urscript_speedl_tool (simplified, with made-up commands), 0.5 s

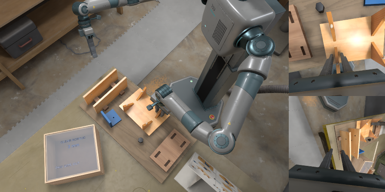R -281 1060 779, 15 87 -48, 42 -49 -76, 36. L 110 1197 465, 0 100 0, -71 0 71, 30. Base. Camera 1254, 1 90 43, 100 -2 0

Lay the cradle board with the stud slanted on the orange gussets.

right: speedl(in_tool([0.000, 0.001, 0.000, 0.00, 0.00, 0.00]), a=5)
right: rq_move(184)
left: speedl(in_tool([0.025, 0.091, -0.168, 0.01, 0.13, -0.02]), a=5)
left: rq_move(184)
set_base([0.000, 0.000, 0.000])
